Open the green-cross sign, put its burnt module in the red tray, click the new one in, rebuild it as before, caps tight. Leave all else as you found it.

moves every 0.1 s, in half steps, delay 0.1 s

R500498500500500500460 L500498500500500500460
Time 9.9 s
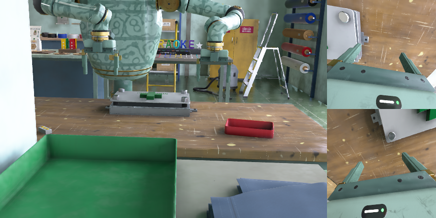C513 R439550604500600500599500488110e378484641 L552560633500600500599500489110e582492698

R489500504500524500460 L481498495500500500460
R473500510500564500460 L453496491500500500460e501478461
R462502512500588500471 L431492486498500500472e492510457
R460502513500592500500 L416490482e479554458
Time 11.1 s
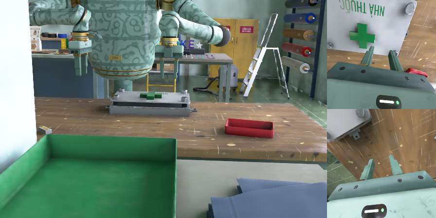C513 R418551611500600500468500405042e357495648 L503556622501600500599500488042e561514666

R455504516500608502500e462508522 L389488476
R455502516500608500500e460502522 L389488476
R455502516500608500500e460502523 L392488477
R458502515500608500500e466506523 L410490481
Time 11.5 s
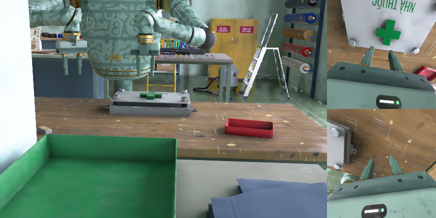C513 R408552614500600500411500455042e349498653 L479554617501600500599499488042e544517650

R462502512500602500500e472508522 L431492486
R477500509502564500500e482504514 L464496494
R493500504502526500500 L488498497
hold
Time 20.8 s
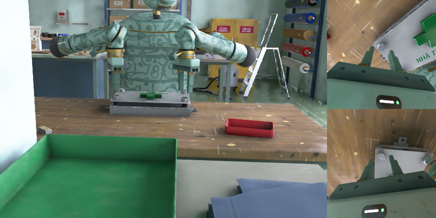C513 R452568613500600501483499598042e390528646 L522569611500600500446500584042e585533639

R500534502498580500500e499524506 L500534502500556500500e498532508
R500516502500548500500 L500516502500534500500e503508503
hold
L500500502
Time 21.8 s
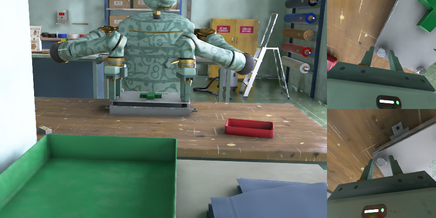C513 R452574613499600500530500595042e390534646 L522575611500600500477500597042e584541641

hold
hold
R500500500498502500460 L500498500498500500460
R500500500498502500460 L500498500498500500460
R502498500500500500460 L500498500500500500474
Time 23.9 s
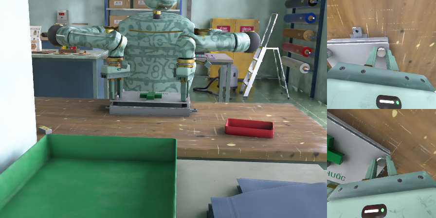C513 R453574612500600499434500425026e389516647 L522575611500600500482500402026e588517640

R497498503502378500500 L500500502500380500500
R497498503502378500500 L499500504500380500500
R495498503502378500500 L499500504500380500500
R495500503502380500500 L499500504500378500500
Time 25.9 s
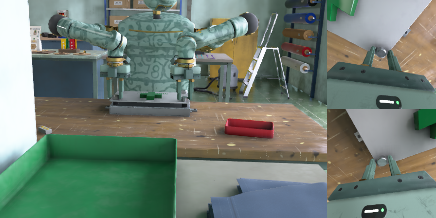C513 R452574613500600500595500468036e390506647 L522575611500600500598500520036e585501641

R500500500500622502500 L502500500500622500500
R500500500498620500500 L502500500500622498500
R500498502498620500500 L500498502500620498500
R500498502500620502500e494528499 L498498501500620500500
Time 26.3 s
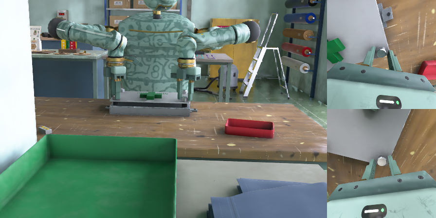C513 R452574613500600500536500407036e389510647 L522575611500600500578500438036e587509640

R502498500500622502500 L500500500500620500500
R502500500500622500500 L502500500500620500500
R500500500498622500500 L500498502500622500500
R500500502500622502500 L500498502500622498500
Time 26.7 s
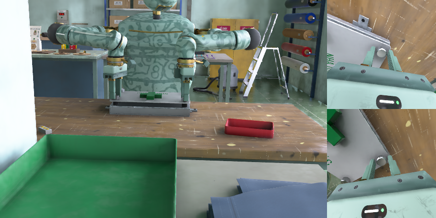C513 R452574613500600500452500412036e389515647 L522575610500600500504500400036e588516640

R500500502500620502500 L500500500499620498500
R502500500500620500500 L500500500500620500500
R500498502498620500500 L500500502500622500500
R500498502500622502500 L500498502500622500500
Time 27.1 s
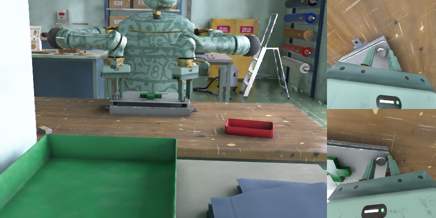C513 R452574613500600500402500481036e388520646 L522575611500600500426500433036e588523640

R500498500500622502500 L500500502500620500500
R502500500500622502500 L500500500500620498500e494540501
R502500500500620500500 L500500500499620498500
R500500502498620500500 L500498500498622500500
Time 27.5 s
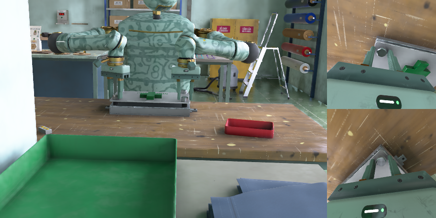C513 R452574613500600500422500563036e389525646 L522575611500600500401500514036e587530640

R500498502498620501500 L500498502500622500500
R500498502500620502500 L500500502500620498500
R502500500500614500500 L500500500500614498500
R500500500500572500500 L500498500500572500500
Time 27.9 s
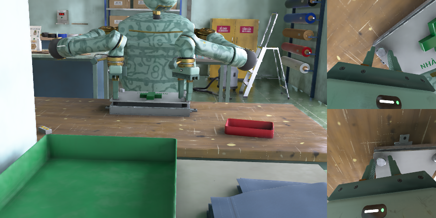C513 R452574613500600500498500600036e389531647 L522575611500600500447500585036e585538640

R500500500500528500464 L500498500500528500464
hold
hold
hold
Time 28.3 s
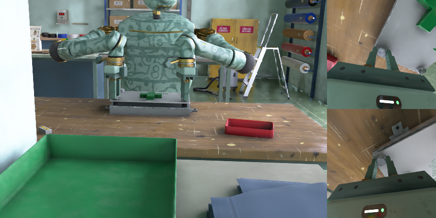C513 R452574613500600500530500595026e390533647 L522575611500600500477500597026e585540641

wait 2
R501500502500452500500 L500500500500450500500e502492500
R501500502500402500500 L500500500500402500500
R501500502500380500500 L500500502500380502500
R501500502500378500500 L500500502500378502500
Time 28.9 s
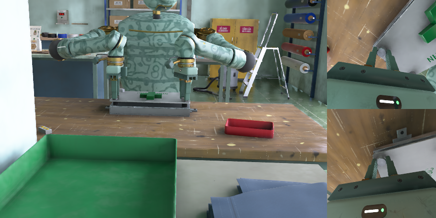C513 R452574613500600500498500600026e389530647 L522575611500600500447500585026e585538640

R501500504502378500500 L500500502500380500500
R499500504502378500500 L500500502500380500500
R499500504502378500500 L500500502500380502500e504472499
R499500504502378500500 L500500502500380502500
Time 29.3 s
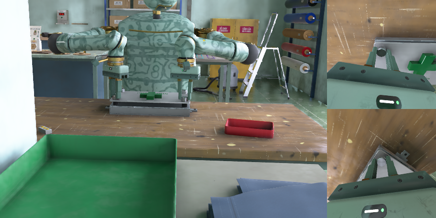C513 R452574612500600499422500563026e389524647 L522575611500600500401501513026e587529640

R499500504502378500500 L500500502500380502500
R499500504502378500500e500482500 L500500502500378502500
R499500504502378500500 L500500502500378502500
R497500505502378500500 L500500502500378502500
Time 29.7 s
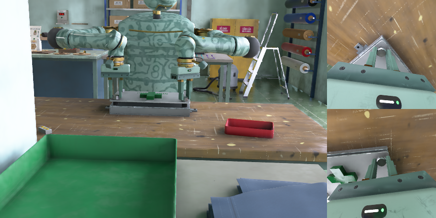C513 R453574612500600499402500481026e388519647 L522575611500600500426500433026e588523640

R497500505502378500500 L500500502500380502500
R497500505502378500500 L500500502500380502500
R497500503502378500500 L501500502500380500500
R497500503502378500500 L501500502500378500500
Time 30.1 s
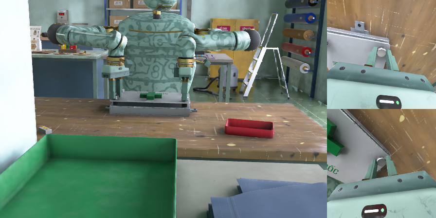C513 R453574612500600499452499413026e389514647 L522575610500600500504500400026e588516640

R495500503502378500500 L501500504500378500500
R495500503502378500500 L499500504500378500500
R495500503502378500500 L499500504500380500500
R495500503502378500500 L501500504500380500500
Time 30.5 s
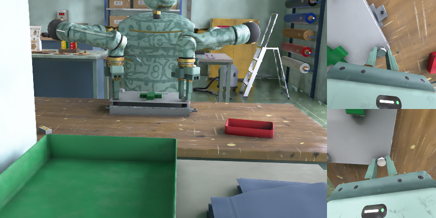C513 R453574613501600499536499407026e389510647 L522575610500600499579500439026e587508640

R495500503501378502500 L501502504500380500500
R495500503500378502500 L501502504500378500500
R496500501500378500500 L501502504502380500500
R496500501502386500500 L499502504502388500500
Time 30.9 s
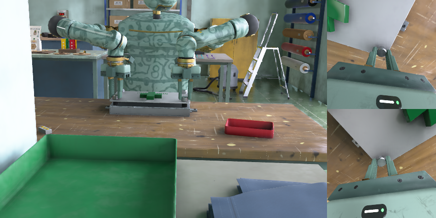C513 R453574613501600500595499467026e390506647 L522575610500600499598500521026e585501641

R496500501500426500500 L499502504500426500500
R498500501500470502510 L501502504500470500510
hold
R498500501
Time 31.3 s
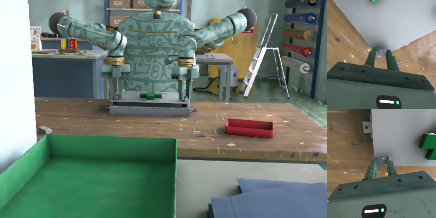C513 R453574613500600500598500521027e391504647 L522575611500600500572500569036e583496642

hold
R500498502500508500500 L500498502500510500500
R500500502500548500500 L500498502500550500500
R500500500500592500500 L500498500500594500500
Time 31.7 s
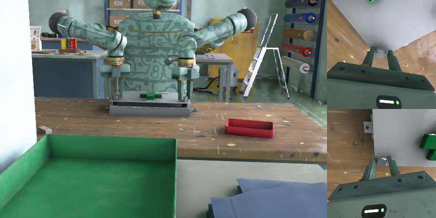C513 R452574613500600500598500520036e391504647 L522575611500600500574500567036e583496642

R500500500500616500500 L500498500500616500500
R500498500500622500500 L500500500500620498500
R500498502500622502500 L500500502500622498500
R500500502500622502500 L498500500500622500500
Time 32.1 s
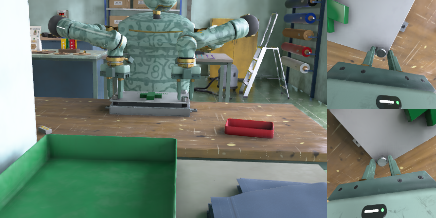C513 R452574613500600500586500448036e390507647 L522575611500600500600500499036e586503641

R502500500498622501500 L500500500500622500500
R502500500498622500500 L500500500500620500500
R500498502498622500500 L500498502500620500500
R500498502500622500500 L500498502500622500500
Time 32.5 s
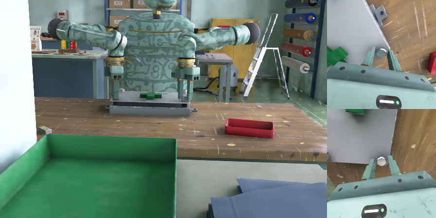C513 R452574613500600500515500401036e389511647 L522575611500600500564500423036e587511640

R500500500500620502500 L500500502500622498500
R500500500500620502500 L500500500500620498500
R501500502500622500500 L500500500500620500500
R501498502500622500500 L500498502500622500500
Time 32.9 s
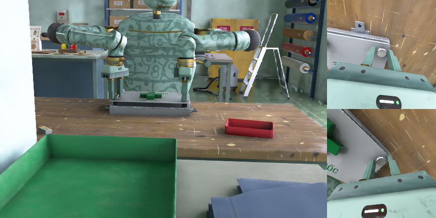C513 R452574613500600500434500425036e389515647 L522575611500600500482500402036e588517640

R500500502500620502500e498530500 L500500502498622500500
R500500500500620502500 L500500500498622500500
R500500500500620502500 L500500500500620498500
R502498500498622501500 L500498502500620498500
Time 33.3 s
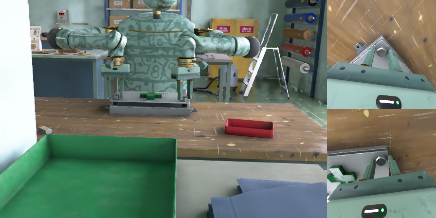C513 R452574613500600500400500502036e388520647 L522575611500600500413500451036e588525640

R500498502498622501500 L500498502500620500500
R500500502500622500500 L502498500500622500500e493542503
R500500502500620500500 L500500500500622498500
R501500502500620500500 L500500500500620498500
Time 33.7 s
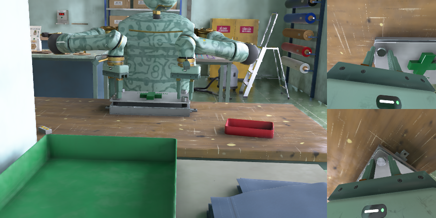C513 R452574613500600500438500578036e389526647 L522575611500600500406500535036e587532640

R501498502500620502500 L500500502500620500500
R502498500500612502500 L500500500500612500500
R500498500500572500500 L500500500498572500500
R500500500500528500464 L500498500498528500464
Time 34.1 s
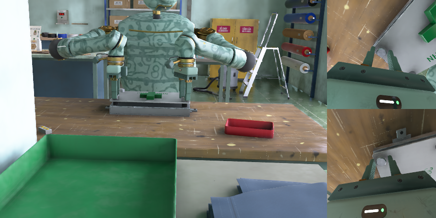C513 R452574613500600500518500598036e390531646 L522575611500600500465500594036e585539641

R500500502500506500500 L500498502
L500498502500500500500
hold
hold
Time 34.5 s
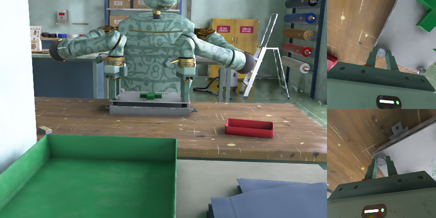C513 R452574613500600500531500595026e390532647 L522575611500600500477500597026e584540641

hold
R500500502500450500500 L502498500500452500500
R500500502500402500500 L502498500500402500500e509474498
R500500502500380500500 L501498502500380500500
R500500502500378500500 L501498502500378502500
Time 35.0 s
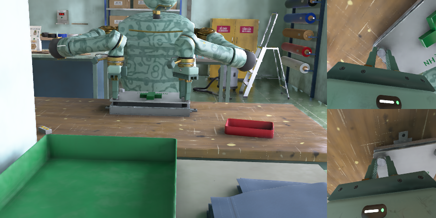C513 R452574613500600500487500599026e389530647 L522575611500600500438500578026e585537640

R500500502500378500500 L501498502500378502500
R499500504500378498500 L501498502500378500500
R499500504502378499500 L500500502502380500500
R499500504502378500500 L500500502501378502500
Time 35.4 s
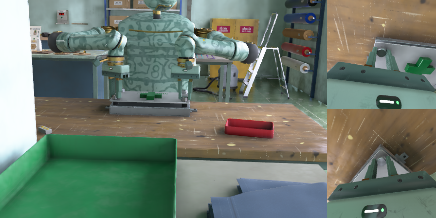C513 R452574612500600500416500554026e389523647 L522575610500600499400501503026e587530640

R499500504500378500500 L500500502500378502500
R499500504500378500500 L500500502500380502500e504472501
R499500504502378500500 L499500504500380502500
R497500503502378500500 L499500504500378502500
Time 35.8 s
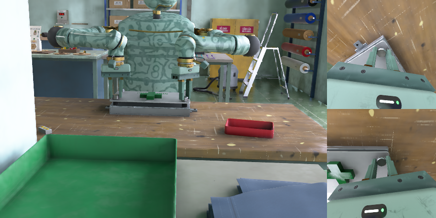C513 R453574612500600499405500470026e389518647 L522575610500600500433500425026e588522640

R497500503502378500500 L499500504500378502500
R497500503502378500500 L499500504500380500500
R497500503502378500500 L499500504500380500500
R497500503502378500500 L499500504500378500500
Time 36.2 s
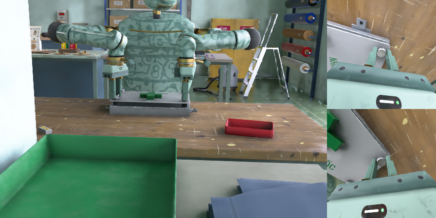C513 R453573612500600499462499408026e389513647 L522574610500600500515500401026e588515640

R497500503502378500500 L499500504500378500500
R495500503502378500500 L500500502500378500500
R495500503502380500500 L500500502500380500500
R495500503502380500500 L500500502500380500500
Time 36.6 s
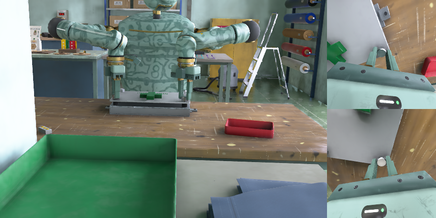C513 R453573613500600499546499411026e389509647 L522574611500600500585500448026e587508640

R495500503502378500500 L499500504500380500500
R495500503502378500500 L499500504498380500500
R495500503502378500500 L499500504498380500500
R496500501502386500500 L501500504500386500500
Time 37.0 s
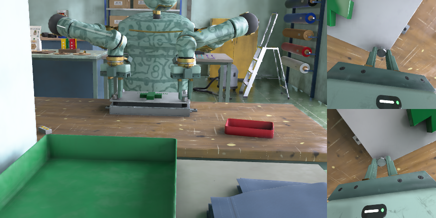C513 R453573613501600500598499478026e390505647 L522574610500600499595500532026e584500641

R496500501500426502500 L501500504500426500500
R498500501500472502510 L501500504500472500510
hold
L500500502
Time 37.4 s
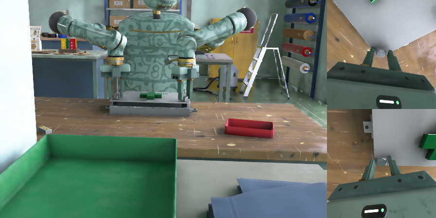C513 R452574613500600500598500521036e391503648 L522574611500600500572500569036e583495642

R500498502500500500500
R500498502500506500500 L500498500500508500500
R500500500500546500500 L500498500500548500500
R500500500500592500500 L500498502500592500500
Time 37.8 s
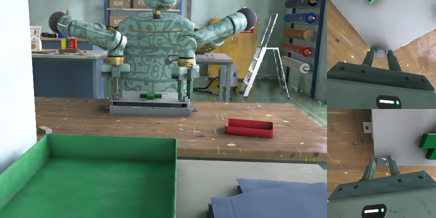C513 R452573613500600500599500517036e391503648 L522574611500600500576500565036e583496642

R500500500500616502500 L500500502500614500500
R500498502500620502500 L500500500500618500500
R500498502500618500500e494522499 L500500500500620500500
R500500500498618500500 L500500500500620498500
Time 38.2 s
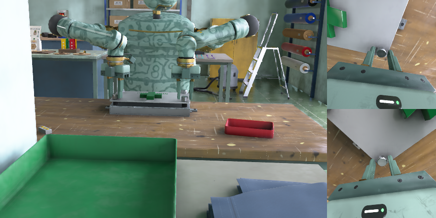C513 R452573613500600500580500440036e390506647 L522574611500600500599500490036e585502641

R500500500500618502500 L500500502500618498500
R501498502500618502500 L500498500500618500500
R501498502498618501500 L500498500500618500500
R500500502498620500500 L500500500500620500500
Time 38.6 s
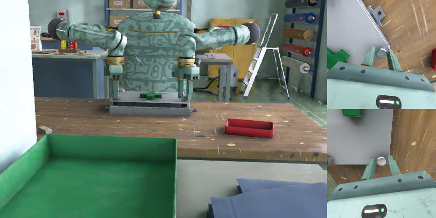C513 R452573613500600500508500400036e389510647 L522574611500600500557500418036e587510640

R500500500500620500500 L500500502500620498500
R500500500500620500500 L500498502500620498500
R502498500500620502500 L500498502500618500500
R500500502500618502500 L500500500500618500500
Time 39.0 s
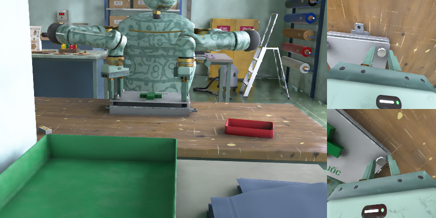C513 R452574613500600500429500429036e389514647 L522574611500600500475500403036e588517640

R500500502500618502500 L500500500500618500500
R500498502498618500500 L500500500500618500500
R500498502498618500500 L500498502500618500500
R500500500500620502500 L500498502498620500500
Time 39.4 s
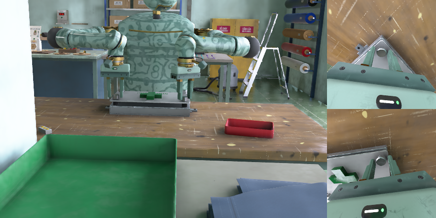C513 R452573613500600500400500507036e388519647 L522575611500600500411500455036e588524640

R502500500500620502500e505532497 L500500500498620500500
R502500500500620500500 L500500500500620498500e492542500
R500500502500618500500 L500500500500618498500
R500498502500610502500 L500498502500610500500
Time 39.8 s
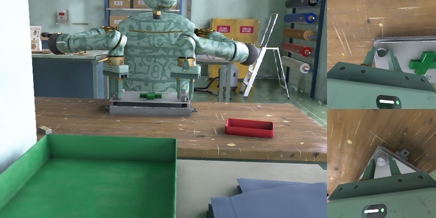C513 R452574613500600500440500580036e389525646 L522574611500600500408500539036e587531640

R501498502500570502500 L500498502500570500500
R502498500500528500464 L500500502500528500464
R500500500
hold
